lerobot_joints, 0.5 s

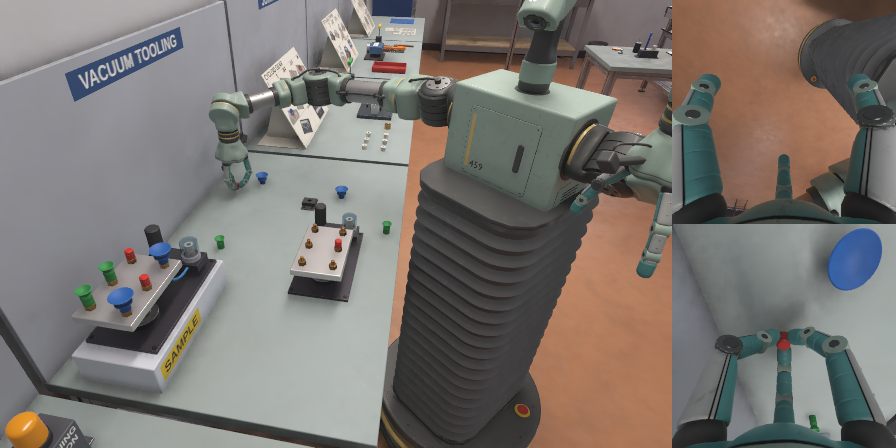R joints 72 76 -78 63 -122 100 38, 416 -658 32, 0 0 -100, -13 99 0, 11, tips 0 -14 145, 11 6 145, -11 7 145. L joints 134 68 -86 127 -110 152 -85, 268 324 346, 0 0 -100, 0 -100 0, 142, tips 0 82 147, 71 -41 147, -71 -41 147. Torso joints 371. Base. Camera 904 443 700, -51 -64 -57, -78 62 1
{"right_j1.pos": 71.7, "right_j2.pos": 76.2, "right_j3.pos": -77.9, "right_j4.pos": 63.3, "right_j5.pos": -121.8, "right_j6.pos": 99.7, "right_j7.pos": 38.4, "right_grip.pos": 7, "right_thumb_x.pos": 0.0, "right_thumb_y.pos": -13.8, "right_thumb_z.pos": 145.4, "right_index_x.pos": 11.2, "right_index_y.pos": 6.4, "right_index_z.pos": 145.0, "right_middle_x.pos": -11.2, "right_middle_y.pos": 6.9, "right_middle_z.pos": 145.0, "left_j1.pos": 134.3, "left_j2.pos": 68.5, "left_j3.pos": -85.6, "left_j4.pos": 126.6, "left_j5.pos": -110.0, "left_j6.pos": 151.8, "left_j7.pos": -84.7, "left_grip.pos": 100, "left_thumb_x.pos": 0.0, "left_thumb_y.pos": 82.0, "left_thumb_z.pos": 146.6, "left_index_x.pos": 71.1, "left_index_y.pos": -41.1, "left_index_z.pos": 146.5, "left_middle_x.pos": -71.1, "left_middle_y.pos": -41.0, "left_middle_z.pos": 146.5, "t1.pos": 371.2, "forward.pos": 0.0, "left.pos": 0.0, "turn_left.pos": 0.0}

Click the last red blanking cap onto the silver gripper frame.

{"right_j1.pos": 75.5, "right_j2.pos": 79.1, "right_j3.pos": -76.4, "right_j4.pos": 93.9, "right_j5.pos": -127.9, "right_j6.pos": 108.7, "right_j7.pos": 49.0, "right_grip.pos": 0, "right_thumb_x.pos": 0.0, "right_thumb_y.pos": -3.4, "right_thumb_z.pos": 140.4, "right_index_x.pos": -1.4, "right_index_y.pos": -0.7, "right_index_z.pos": 137.3, "right_middle_x.pos": 1.2, "right_middle_y.pos": -0.5, "right_middle_z.pos": 137.3, "left_j1.pos": 134.3, "left_j2.pos": 68.5, "left_j3.pos": -85.6, "left_j4.pos": 126.6, "left_j5.pos": -110.0, "left_j6.pos": 151.7, "left_j7.pos": -84.7, "left_grip.pos": 100, "left_thumb_x.pos": 0.0, "left_thumb_y.pos": 82.0, "left_thumb_z.pos": 146.6, "left_index_x.pos": 71.1, "left_index_y.pos": -41.1, "left_index_z.pos": 146.5, "left_middle_x.pos": -71.1, "left_middle_y.pos": -41.0, "left_middle_z.pos": 146.5, "t1.pos": 371.2, "forward.pos": 0.0, "left.pos": 0.0, "turn_left.pos": 0.0}
